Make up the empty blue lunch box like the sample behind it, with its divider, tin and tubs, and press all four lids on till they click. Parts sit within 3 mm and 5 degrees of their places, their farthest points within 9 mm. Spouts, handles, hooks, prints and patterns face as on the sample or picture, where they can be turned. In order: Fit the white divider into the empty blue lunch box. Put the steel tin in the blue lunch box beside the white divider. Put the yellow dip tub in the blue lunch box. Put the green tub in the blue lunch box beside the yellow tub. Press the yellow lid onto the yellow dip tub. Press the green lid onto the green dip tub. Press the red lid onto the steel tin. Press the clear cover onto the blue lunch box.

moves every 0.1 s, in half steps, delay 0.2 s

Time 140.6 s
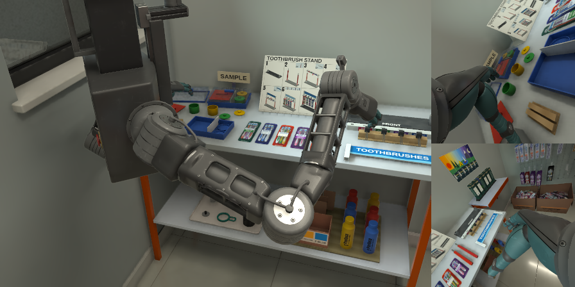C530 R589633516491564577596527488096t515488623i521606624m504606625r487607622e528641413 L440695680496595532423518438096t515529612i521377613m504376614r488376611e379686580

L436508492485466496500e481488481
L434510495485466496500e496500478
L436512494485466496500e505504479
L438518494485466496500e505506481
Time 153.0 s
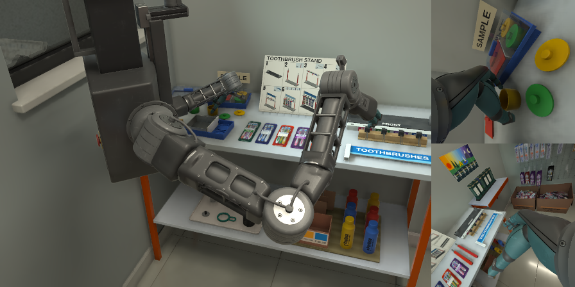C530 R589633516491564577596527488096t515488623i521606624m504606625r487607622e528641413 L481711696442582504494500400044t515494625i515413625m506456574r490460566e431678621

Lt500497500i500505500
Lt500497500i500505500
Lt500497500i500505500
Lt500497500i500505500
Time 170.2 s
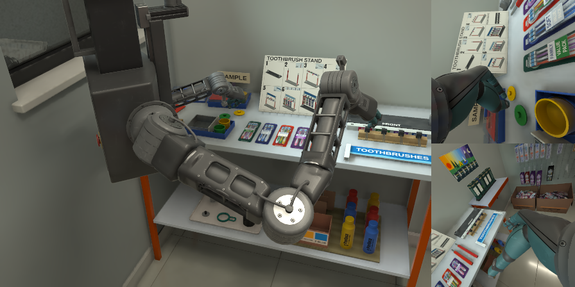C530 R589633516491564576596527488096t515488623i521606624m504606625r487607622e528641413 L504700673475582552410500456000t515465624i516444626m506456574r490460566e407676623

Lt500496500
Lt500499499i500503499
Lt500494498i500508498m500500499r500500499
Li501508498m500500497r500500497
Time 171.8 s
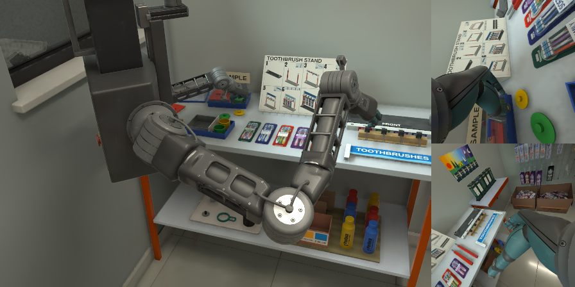C530 R589633516491564577596527488096t515488623i521606624m504606625r487607622e528641413 L512703691488582556402500479013t515473624i515434626m506456574r490460566e411670629

hold
hold
hold
L500512500500502500500
L500524498
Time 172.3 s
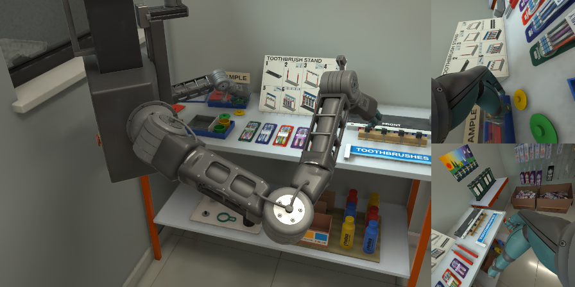C530 R589633516491564577596527488096t515488623i521606624m504606625r487607622e528641413 L513705691488582556402500479013t515473624i515434626m506456574r490460566e411671629

L498532498
L500532498502500498500
L500530498
L500526498500500500500
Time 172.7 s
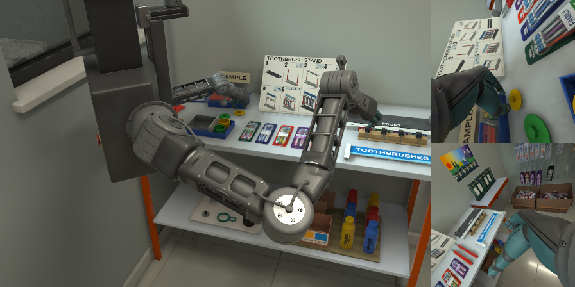C530 R589633516491564576596527488096t515488623i521606624m504606625r487607622e528641413 L513710691489582556402500480013t515473624i515434626m506456574r490460566e411672628

L500514500
hold
hold
hold
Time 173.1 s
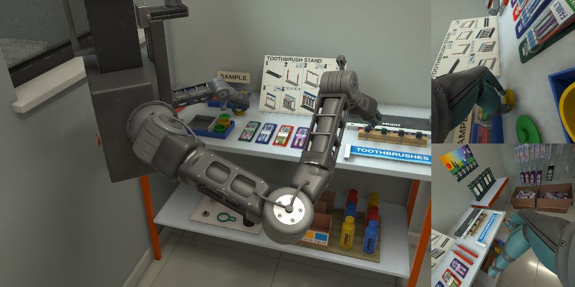C530 R589633516491564577596527488096t515488623i521606624m504606625r487607622e528641413 L513714691489582557402500480013t514473624i515434626m506456574r490460566e411673627

Lt501495500i501506500
hold
Li501506500
Lt500496500i500506500
Li501506500
Lt500496500i501507500
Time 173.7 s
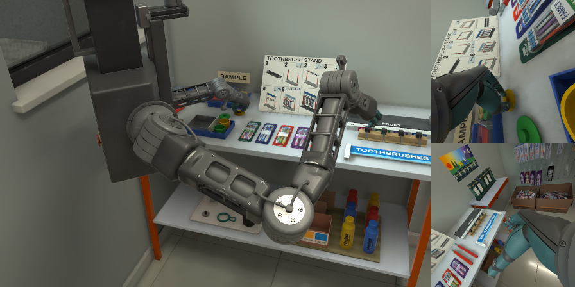C530 R589633516491564577596527488096t515488623i521606624m504606625r487607622e528641413 L513714691489582557402500480006t515469624i516439626m506456574r490460566e411673627

Lt500497499i501505498
Lt501492497i502509496m500500497r500500498
Lt501488496i502511495r500500497
Lt501490497i501509497m500500497r500500497
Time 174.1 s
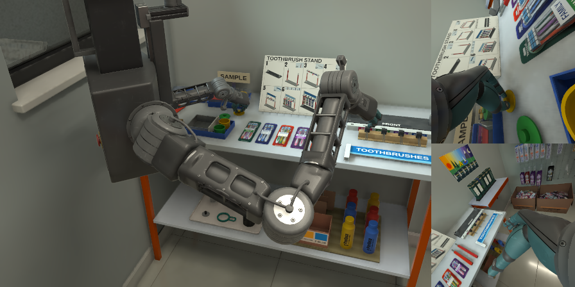C530 R589633516491564577596527488096t515488623i521606624m504606625r487607622e528641413 L513714691489582557402501480003t515468625i516442627m506456574r490460566e411673627

Lt501489497i501510497m500500497r500500497
Lt501491497i501508497m500500497r500500497
Lt501492498i501507498m500500497r500500497
Lt502491497i502508497m500500497r500499497
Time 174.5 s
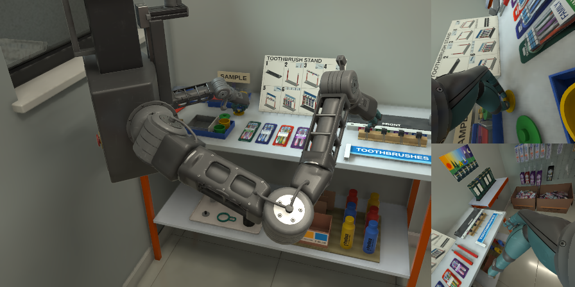C530 R589633516491564577596527488096t515488623i521606624m504606625r487607622e528641413 L513714691489582557402500480002t515467624i516443626m507456570r490460562e411673627

Lt501492498i501507498m500500497r500499497
Lt502490497i502509497m500500497r500499497
Lt501489497i501510496m500500497
L500494500m500500497r500499498
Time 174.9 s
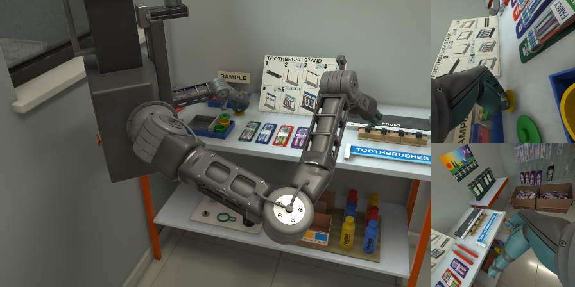C530 R589633516491564577596527488096t515488623i521606624m504606625r487607622e528641413 L513714691489582557402500480002t515467624i516443625m507456567r490459559e411673627

L500478498t501490497i501509497m500499498
L494460491500494500500t502494499i501506499r500499500
L488452478500484500500t501495499i500504499m500500501r500500501
L483458460500474500500m500501503r500500502
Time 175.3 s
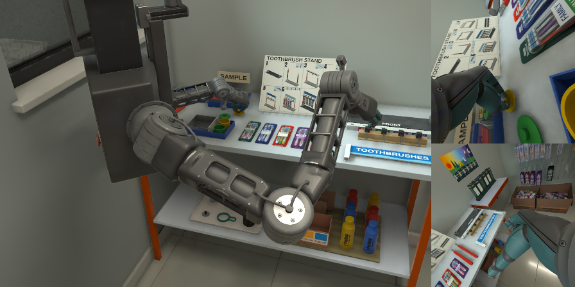C530 R589633516491564576596527488096t515488623i521606624m504606625r487607622e528641413 L513712691489582556402500480002t515467624i516443625m507455563r490458556e411673627

L477468449500468500500t501494498i501506498r500501502
L475476445500466500500
L475478445500464500500t501493498i501507498
L475478445500464500500t500492498i501508497m500500499r500499500
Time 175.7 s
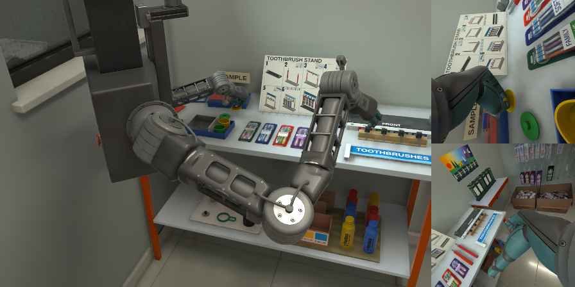C530 R589633516491564576596527488096t515488623i521606624m504606625r487607622e528641413 L508703682479582553408501462003t516467624i516442626m507456566r490458558e410676623

L475478445500464500500t501491498i502509497r500499499
L475478445500464502500t501489497i502510496m500499498r500499498
L475478445500464502500t501488496i502511496
L475482447500466500500m500499498
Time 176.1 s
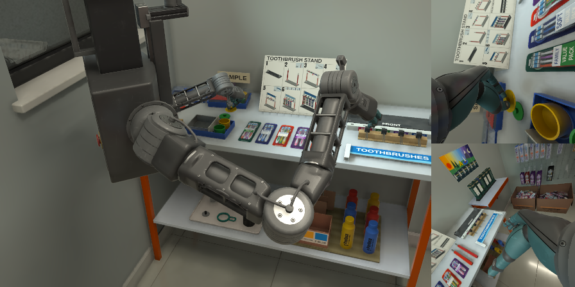C530 R589633516491564576596527488096t515488623i521606624m504606625r487607622e528641413 L503699672468582547418501442002t515467624i516443625m507456565r490458558e412680619

L475488449500468500500
L479502457498474502500
L487516474498482502500
L494520487500490502500t501490497i501509497
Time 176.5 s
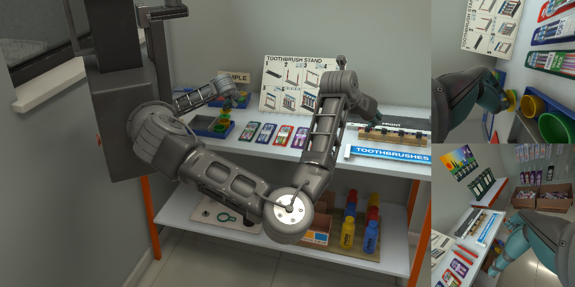C530 R589633516491564576596527488096t515488623i521606624m504606625r487607622e528641413 L497695659457582537437502423002t515467624i516443625m507455563r490457556e417684613

Lt501494499i500505499
Lt501495499i500504499m500501502r500500501
Lm500501503r500501502
hold
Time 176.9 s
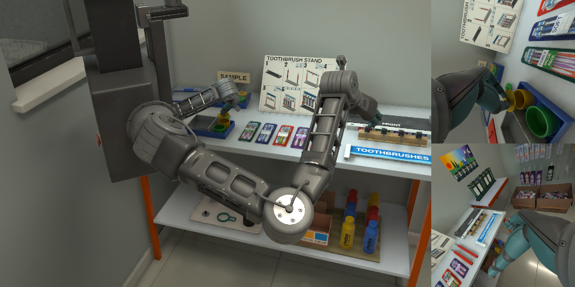C530 R589633516491564576596527488096t515488623i521606624m504606625r487607622e528641413 L495698657454582534442501419003t515467624i516442626m507455563r490457556e417685612

L500510502m500500502r500501502
L503526504
L502534502
L502532500
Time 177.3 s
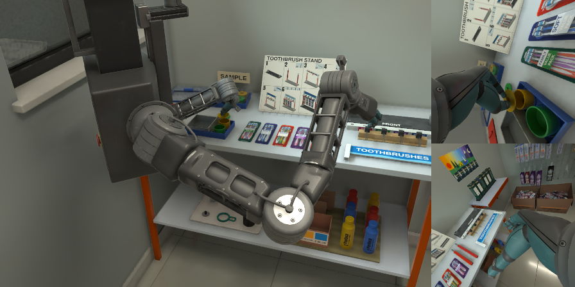C530 R589633516491564577596527488096t515488623i521606624m504606625r487607622e528641413 L495700657453582534442501419003t516467624i516442626m507456566r490458559e417686612

L500530498
L500528498
L497530496i501506498
L495540493t502493498i501507498
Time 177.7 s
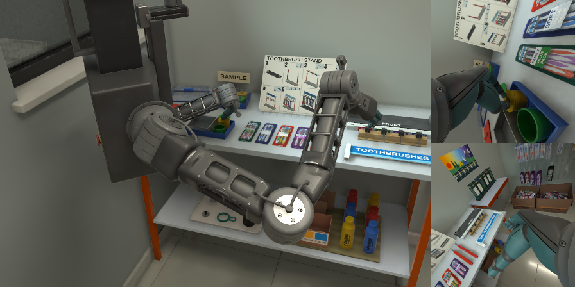C530 R589633516491564576596527488096t515488623i521606624m504606625r487607622e528641413 L496705657454582534441501419003t515467624i516442626m507456566r490458559e416686610

L492544491t502492498i502508497m500500499r500499499
Lt502490497i501509497m500500498r500499498
L490536491r500499498
L491524493t504489497m500500498e488498504
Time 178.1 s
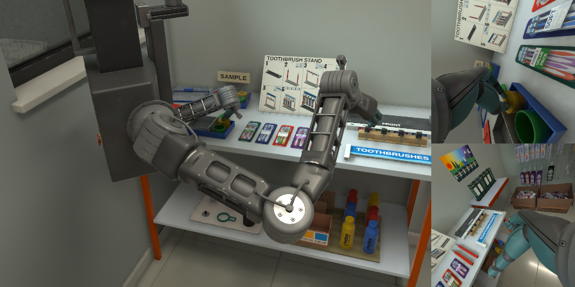C530 R590633517491564577596527488096t515488623i521606624m504606625r487607622e528641413 L497706657454581536442504419004t513469624i516445625m507455566r490458559e416687609

L491512495i502509497r500500499
L492498499
L494494501
L496494501
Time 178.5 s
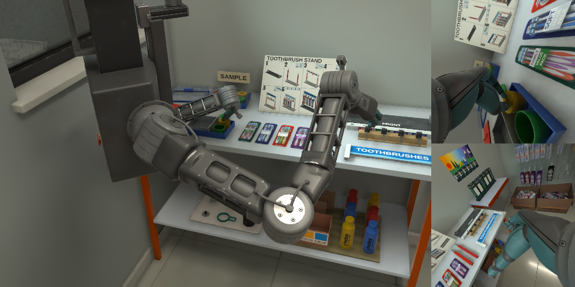C530 R589633516491564577596527488096t515488623i521606624m504606625r487607622e528641413 L497706657454581536442503419003t513468624i516444625m507455564r490457557e416686610

Lt501492498i501507497
Lt500495499i500504499m500500501
Lm500500502r500500501
Lr500501502
